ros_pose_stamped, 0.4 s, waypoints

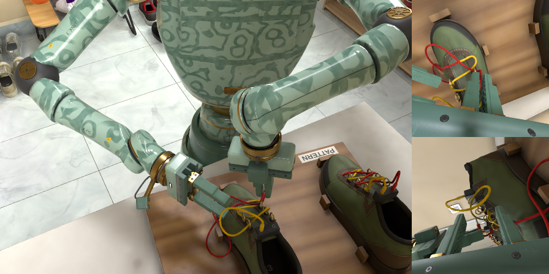R 544 -58 140, 61 79 -7, -10 -1 -100, 46. L 526 23 163, 5 14 -99, 30 94 15, 6. Base. Camera 1000 -104 862, -66 2 -75, 3 100 1
right_pose: {position: {x: 0.5439, y: -0.0578, z: 0.1396}, orientation: {x: -0.684, y: 0.257, z: -0.196, w: 0.654}}
right_gripper: {position: 0.0457}
left_pose: {position: {x: 0.5257, y: 0.0234, z: 0.1627}, orientation: {x: 0.154, y: 0.985, z: 0.072, w: 0.014}}
left_gripper: {position: 0.0057}
base: {forward: 0.0000, left: 0.0000, turn_left: 0.000}

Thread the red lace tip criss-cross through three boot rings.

right_pose: {position: {x: 0.5440, y: -0.0577, z: 0.1396}, orientation: {x: -0.684, y: 0.257, z: -0.197, w: 0.654}}
left_pose: {position: {x: 0.5342, y: 0.0102, z: 0.1516}, orientation: {x: 0.347, y: 0.931, z: 0.108, w: 0.022}}
left_gripper: {position: 0.0000}
base: {forward: 0.0000, left: 0.0001, turn_left: 0.000}
